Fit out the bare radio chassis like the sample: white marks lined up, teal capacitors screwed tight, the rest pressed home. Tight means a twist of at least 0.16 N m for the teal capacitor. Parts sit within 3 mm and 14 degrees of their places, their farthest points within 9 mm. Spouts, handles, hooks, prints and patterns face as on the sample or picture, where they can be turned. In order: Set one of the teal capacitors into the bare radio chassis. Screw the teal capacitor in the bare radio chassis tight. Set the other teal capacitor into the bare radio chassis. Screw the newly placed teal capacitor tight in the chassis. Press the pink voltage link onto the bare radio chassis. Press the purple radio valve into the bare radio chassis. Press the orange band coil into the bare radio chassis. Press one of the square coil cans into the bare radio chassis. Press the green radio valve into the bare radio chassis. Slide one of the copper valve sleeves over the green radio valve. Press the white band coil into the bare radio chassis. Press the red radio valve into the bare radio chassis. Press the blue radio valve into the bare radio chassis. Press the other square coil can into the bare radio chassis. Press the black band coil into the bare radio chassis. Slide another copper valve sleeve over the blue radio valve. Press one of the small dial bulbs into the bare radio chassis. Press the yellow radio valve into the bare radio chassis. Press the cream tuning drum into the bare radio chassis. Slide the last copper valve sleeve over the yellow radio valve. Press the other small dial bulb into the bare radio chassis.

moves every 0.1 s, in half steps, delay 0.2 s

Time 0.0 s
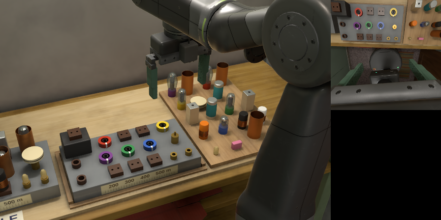C536 R507619434500600500587500549110e543545350

hold
B503496500
B509486500
B517472500
B524460500
B529454500
B529454500
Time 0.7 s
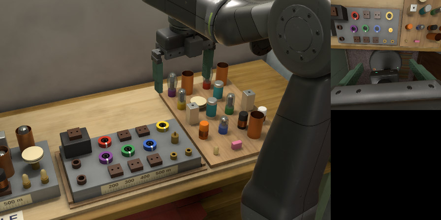C536 R512619442500600500587500549110e546545356

R498500499 B526459500
B520468500
B512480500
hold
hold
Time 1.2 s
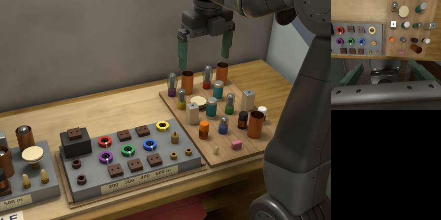C536 R524619466500600500587500549110e559545380

hold
hold
hold
hold
hold
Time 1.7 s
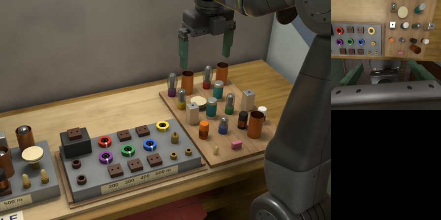C536 R524619465500600500587500549110e560545381

R507492519500490500460
R514492542500478500460
R521516567500466500460
R526544579500456500500
R527562584500448500460
R525568581502442501500
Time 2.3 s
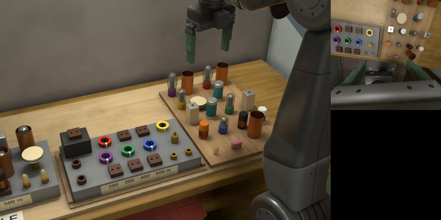C536 R527620474500600500579500562088e557546388

R526570579503438499500
R526570579503436499500
R524568579502436501500
R524570579502436501500
R525570577502438501500
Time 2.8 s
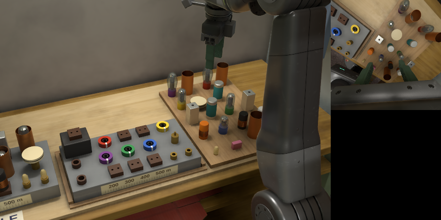C536 R534638496500600500535500594050e550551410

R525568577502440501500
R525566577503446499500
R524564572501454498500
R520552558500466500500
R514538542502476501500
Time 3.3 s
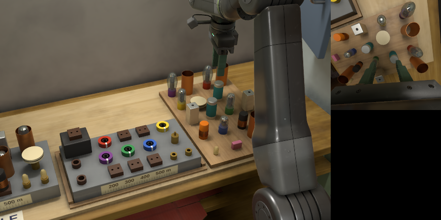C536 R540657517500600500480500598048e547561433

R508518521
hold
R499498497
hold
hold
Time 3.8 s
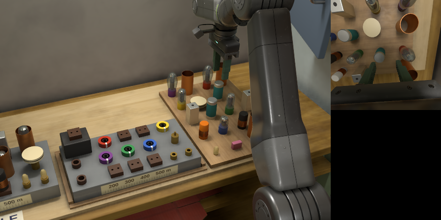C536 R544666528500600500462500593048e547568443

hold
R499496497
R499496496
R499496496500498500500
R499498497
hold
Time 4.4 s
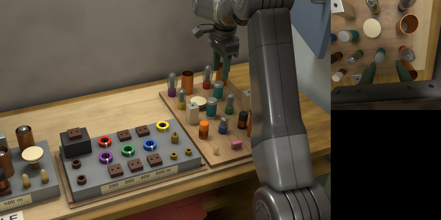C536 R544665527500600500462500593048e547568443

hold
R497506482
R495514469
R496526472
R498536485
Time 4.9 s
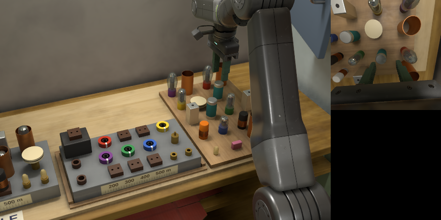C536 R543666526500600500462500592048e547567442

R500538494
R499532497500500500478
R501520498
R501508498
hold
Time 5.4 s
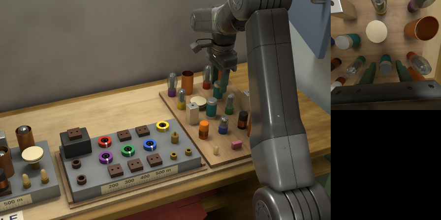C536 R542675523500600500462500592044e546568443

hold
hold
R501500498500500500496
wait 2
R501484498
R499464496500498500500
R491436489500488500500
R477420478500478500500
R457420462500468500500
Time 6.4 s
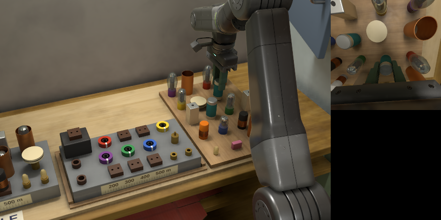C536 R543673523500600500461500592029e546567442

R441434446500462500500
R428452436500458500500
R421468430500454500500
R420480427500452500500
R420486425500450500500
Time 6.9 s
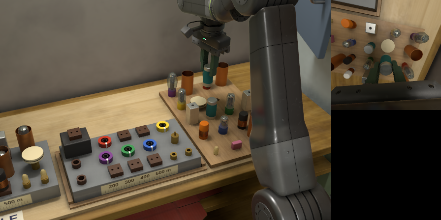C536 R530655512500600500435500576029e544559428

R419488425500448500500
R418490427499446502500
R418490427499444502500
R420490427500444500500
R420488427500444500500
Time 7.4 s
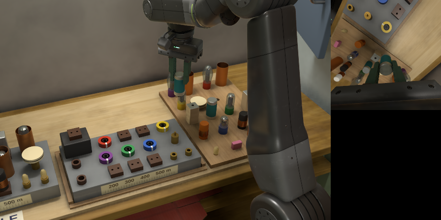C536 R508651492500600501407500538029e539554414

R420490427497444501500
R420490427497444501500
R418490427499444502500
R419490425500446500500
R420490425500448500500
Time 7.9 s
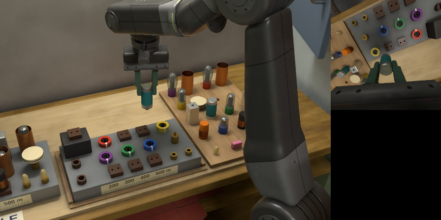C536 R486649473500600500401500485029e535552404

R420490427499450502500
R420492427499450502500
R420498427499452502500
R422508428500456500500
R428528434498460499500
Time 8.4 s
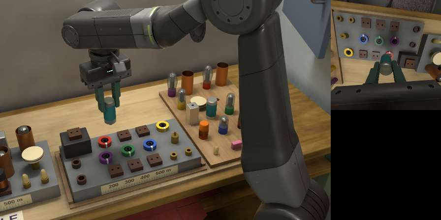C536 R466647455500600500417500444029e529552397

R436546443497464501500
R459558462499474502500
R483558482499482502500
R497538495
R501516498500498500500
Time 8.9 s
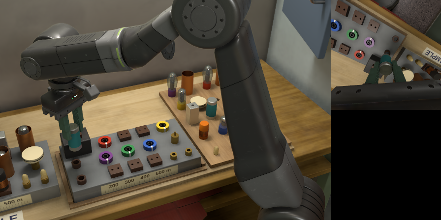C536 R445656437500600500446500416029e517556394

R503504499
hold
hold
hold
hold
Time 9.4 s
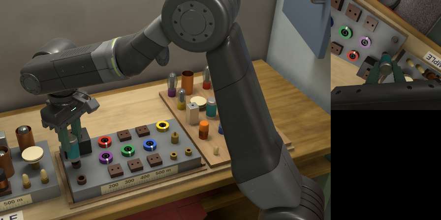C536 R445662436500600500449500414029e514558395

hold
R506496502
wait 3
R504500499
R504502499
R504506501
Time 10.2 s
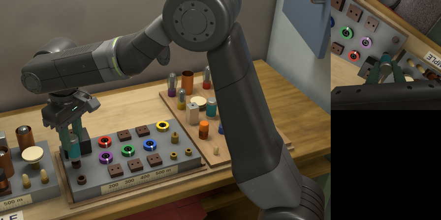C536 R445661436500600500449500414029e515558395

R502508501
R503508499
R503508499
R502510501
R502510501
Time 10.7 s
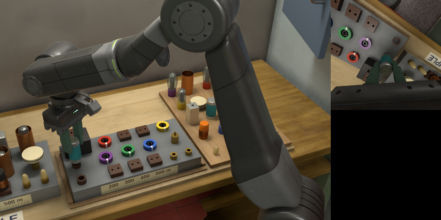C536 R445664436500600500449500414029e514558395

R502514501
R502498501
hold
hold
hold
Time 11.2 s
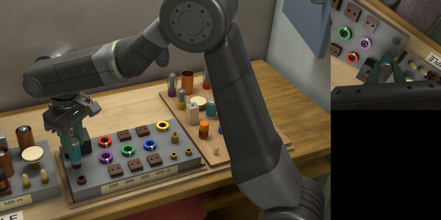C536 R445664436500600500449500414029e513558395

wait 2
R502502501
R502504501500506500500
R502506501500544500500
R502506501502584501500
R502506501502602501500
R502506501500606500500
R502506501502606501500
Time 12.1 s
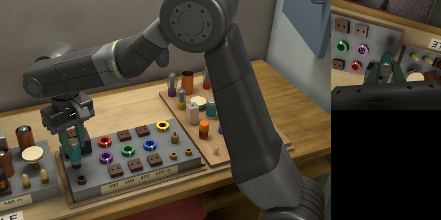C536 R445664436500600500419500441029e513558395

R502504501502608501500
R502504501500608500500
R504504501500606500500
R504504501502606501500
R504504501500608500500
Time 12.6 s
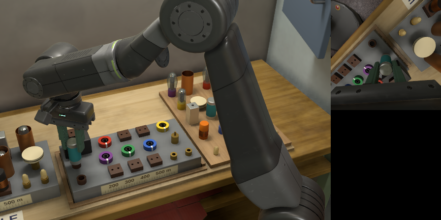C536 R445664436500600500403500525029e513558395

R504504501500608500500
R504504501500606500500
R504504499500606500500
R504504499500608500500
R504504499500608500500
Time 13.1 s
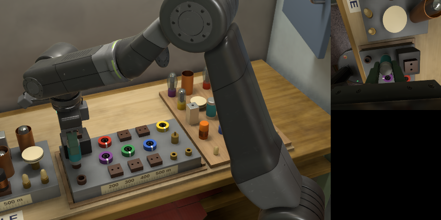C536 R445664436500600500476500597029e513558395

R504504499500606500500
R504504499500606500500
R504504499500608500500
R504504499500608500500
R504504499500606500500
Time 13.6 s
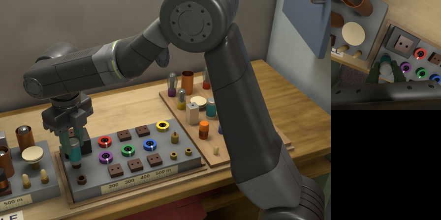C536 R445664436500600500568500573029e514558395

R504504499500606500500
R503504499500606500500
R503504499500608500500
R503504499500608500500
R503504499500606500500
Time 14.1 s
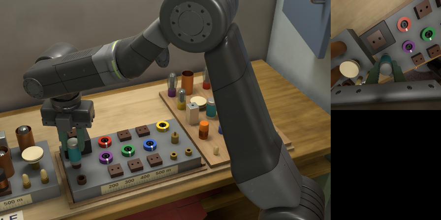C536 R445665436500600500599500484029e513558395

R503504499500606500500
R503504499500608500500
R503504499500608500500
R503502499500606500500
R503502499500600500500
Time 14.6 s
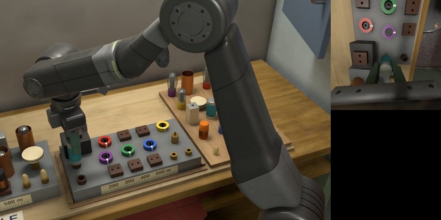C536 R445665436500600500541500409029e513558395

R503502499500564500500
hold
hold
hold
R502498501
